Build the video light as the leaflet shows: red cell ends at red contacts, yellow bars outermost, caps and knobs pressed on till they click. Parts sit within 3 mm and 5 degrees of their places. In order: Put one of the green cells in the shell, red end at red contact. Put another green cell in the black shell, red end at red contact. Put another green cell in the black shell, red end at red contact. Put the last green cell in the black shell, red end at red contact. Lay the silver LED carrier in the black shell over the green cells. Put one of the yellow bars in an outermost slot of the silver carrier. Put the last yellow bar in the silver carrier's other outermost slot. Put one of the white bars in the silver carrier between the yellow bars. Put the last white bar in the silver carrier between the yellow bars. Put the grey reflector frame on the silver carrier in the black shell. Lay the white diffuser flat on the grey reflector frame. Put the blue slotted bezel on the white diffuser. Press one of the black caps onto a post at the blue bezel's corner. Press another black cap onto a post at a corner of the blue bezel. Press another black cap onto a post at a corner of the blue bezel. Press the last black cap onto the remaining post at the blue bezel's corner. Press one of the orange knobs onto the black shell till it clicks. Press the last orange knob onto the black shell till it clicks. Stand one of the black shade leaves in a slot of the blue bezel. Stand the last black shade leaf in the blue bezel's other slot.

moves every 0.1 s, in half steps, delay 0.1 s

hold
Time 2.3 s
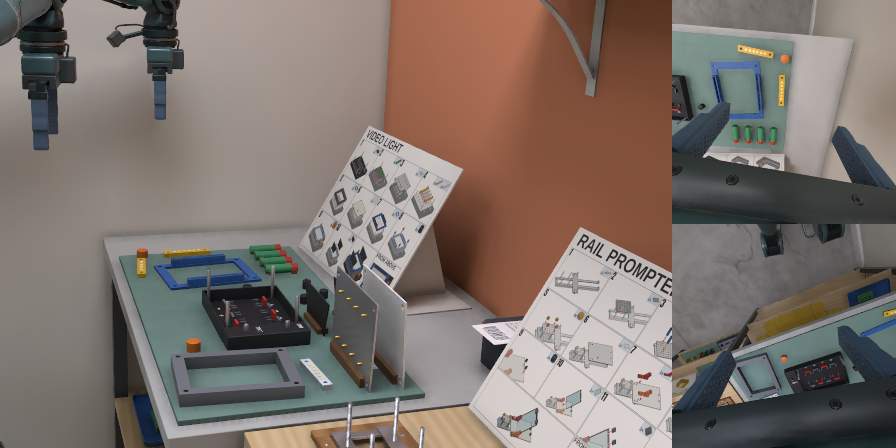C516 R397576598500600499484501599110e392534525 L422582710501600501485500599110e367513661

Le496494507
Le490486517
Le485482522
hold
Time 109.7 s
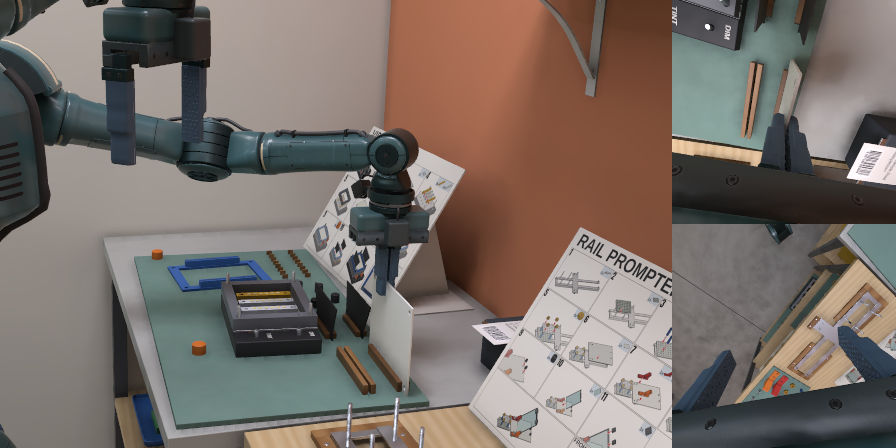C516 R461550468500600499537501593110e421525413 L527626589500600501596499526002e456579613

L500462500501502498500
L502442501504518491500
L505434503506536484500
L506434507509550479500
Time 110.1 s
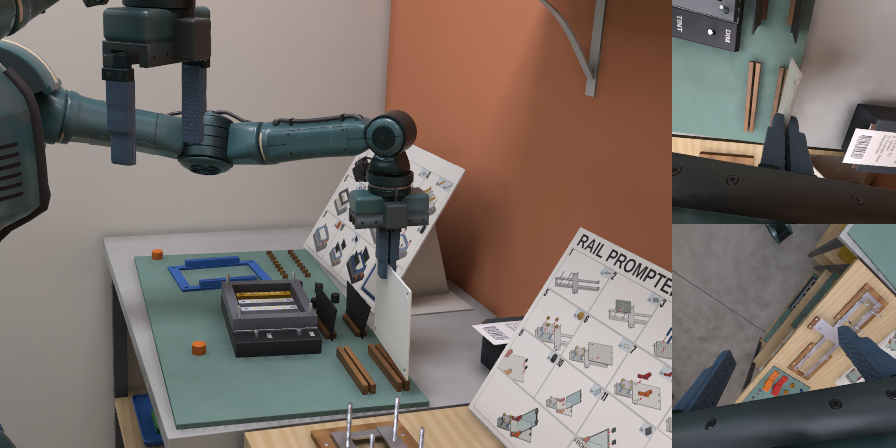C516 R461550468500600499537501593110e421525413 L527618589505600502598495518002e456577615

L507436511513558476500e485476545
L507444511516562473500
L507450511518562475500
L505458511523560476500
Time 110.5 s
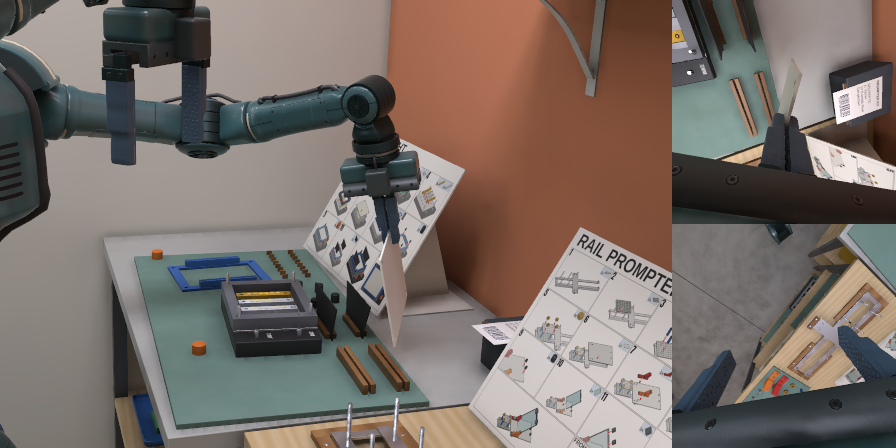C516 R461550468500600499537501593110e421525413 L528605591524597506594478475002e453573624

L505462513527560477500
L503466514529558476500
L501468514531556478500
L497472513534554479500
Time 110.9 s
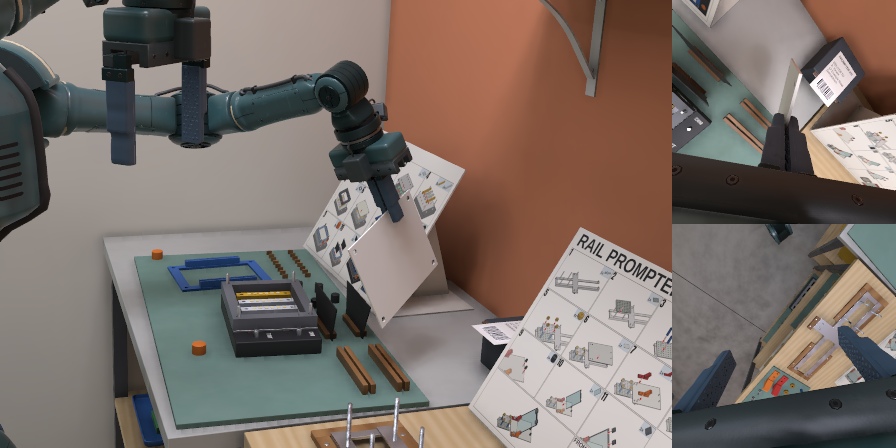C516 R461550468500600499537501593110e421525413 L529597594544589511570473434002e449570632

L497476513538554480500
L495478514540552480500
L491480515542550479500
L487482514547548480500
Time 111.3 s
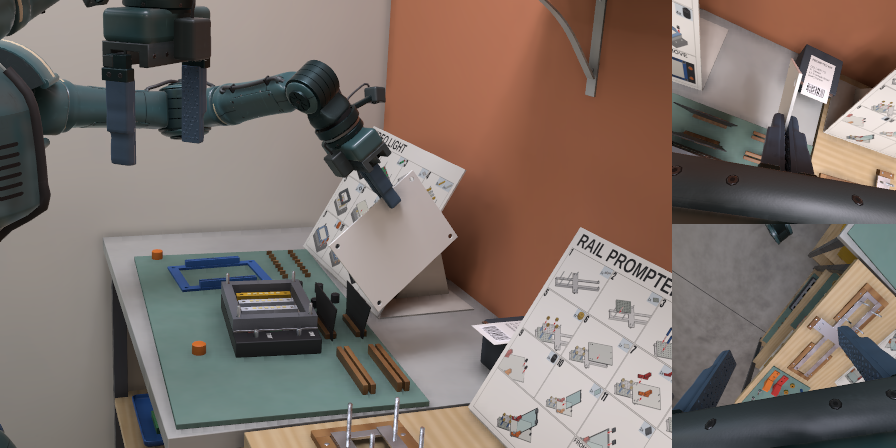C516 R461550468500600499537501593110e421525413 L528592597562577514536488407002e443569639

L485484514549544481500
L483486513551542481500
L481488513553540482500
L477492514555538482500
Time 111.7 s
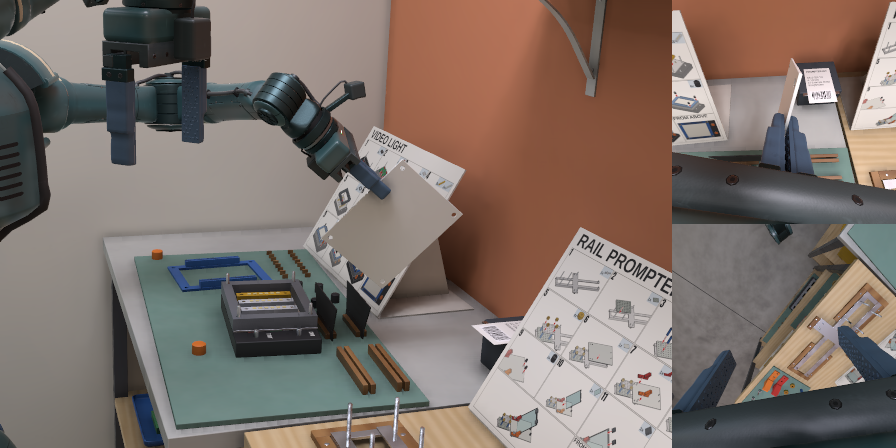C516 R461550468500600499537501593110e421525413 L525589600577562517505521402002e436567647

L473494515558534483500
L467496515558532483500
L464498513560528483500
L458504515562524484500
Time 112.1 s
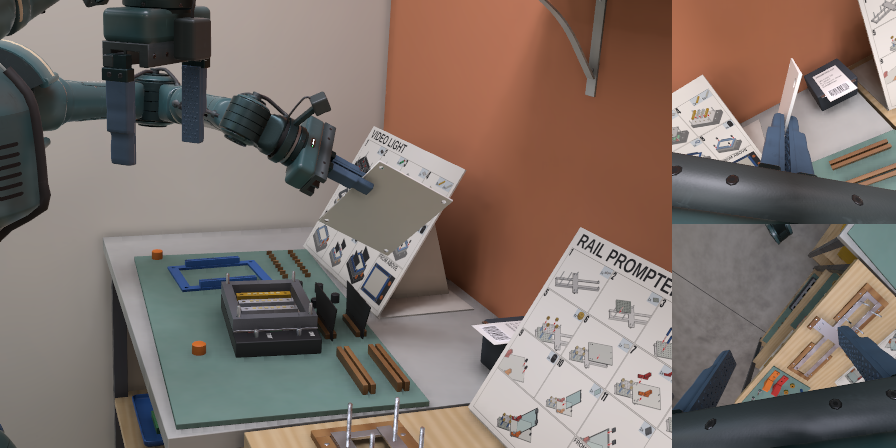C516 R461550468500600499537501593110e421525413 L519588603588543519488560421002e428567653

L454506516564522484500
L446510516564520484500
L440516515564516484500
L430526516566512485500
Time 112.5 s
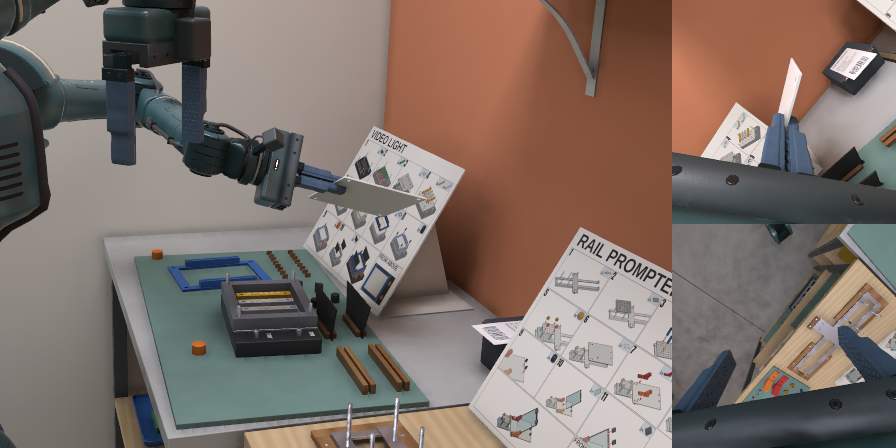C516 R461550468500600499537501593110e421525413 L509590606595523521487590459002e419568658

L420536518563508486500e455510518
L413548516545504489500
L413556514527502493500
L417570513
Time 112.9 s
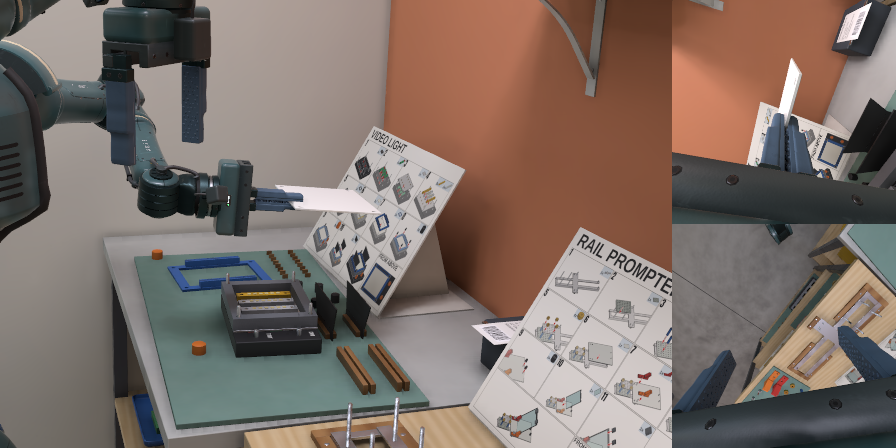C516 R461550468500600499537501593110e421525413 L491598609597506521494600496002e410570662

L425578513
L434588508500500498500
L444596508
L458598504
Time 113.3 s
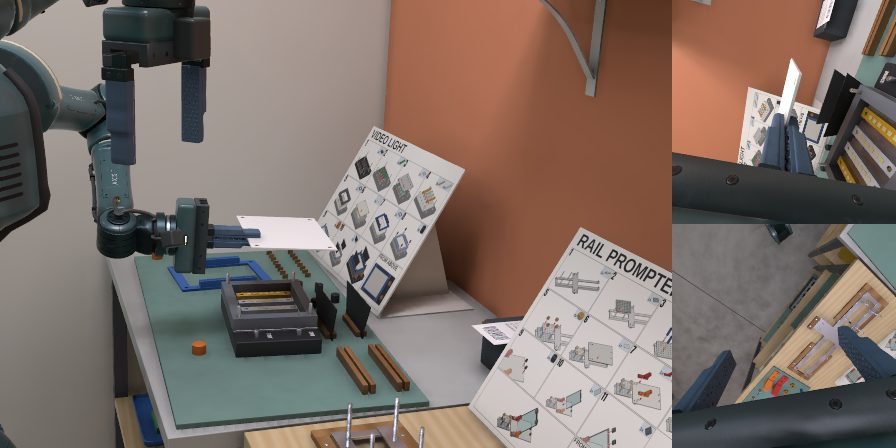C516 R461550468500600499537501593110e421525413 L476616611598505521495600500002e404576663

L472592503e526540481
L486574501e526534481
L494552501
L498528500
